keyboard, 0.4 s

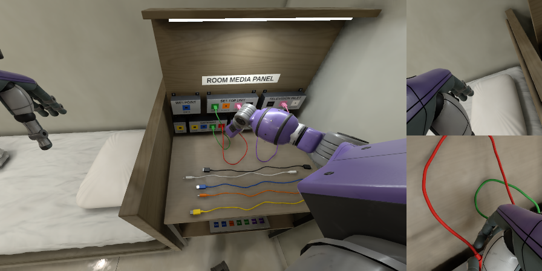R 192 514 540, 47 56 69, -70 71 -10, 7, tips 18 31 106, 18 63 108, 6 43 74, -10 40 66. L -321 190 217, 0 100 0, 45 0 -89, 96, tips 15 12 123, 21 -106 124, 4 -106 125, -13 -107 122. Base. Head -27 46. Camera 1377, 0 72 70, 100 0 0

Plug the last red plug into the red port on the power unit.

R> d1 x4 thumb 0 5 0 index 1 -5 0
